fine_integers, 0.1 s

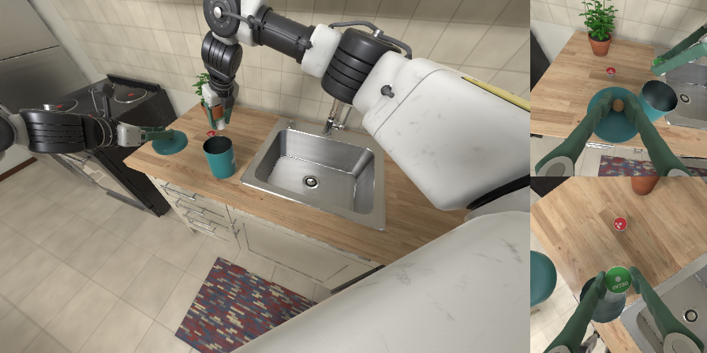R 763 -92 191, 38 12 -92, 32 -95 1, 37. L 733 86 211, 59 -57 -57, -70 -72 0, 19. Camera 180 -30 556, 59 -24 -77, -38 -92 0
76329,-9247,19147,-29757,-4927,-6245,3705,73267,8608,21140,23327,-9436,12134,1928

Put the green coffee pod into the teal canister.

72617,-6925,19183,-29870,-5223,-5489,0,73200,8652,21080,23328,-9434,12131,49
